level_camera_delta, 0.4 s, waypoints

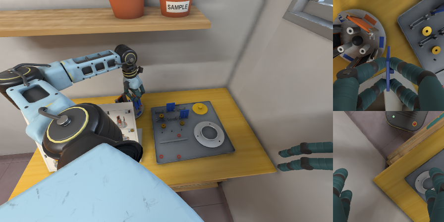R 330 307 74, 0 100 0, -85 0 53, 112, tips 19 -66 131, 19 66 131, -19 66 131, -19 -66 131. L -156 472 489, 0 100 0, 91 0 -41, 0, tips 19 7 131, 19 -9 131, -19 -8 131, -19 7 131. Base. Head 49 50. Camera 1467, 0 77 64, 100 0 0

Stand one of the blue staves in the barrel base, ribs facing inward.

R500500500i500500500m500500500 L403471522500417500500t500488494i500519491m500519490r500482490 B500500500 E499500
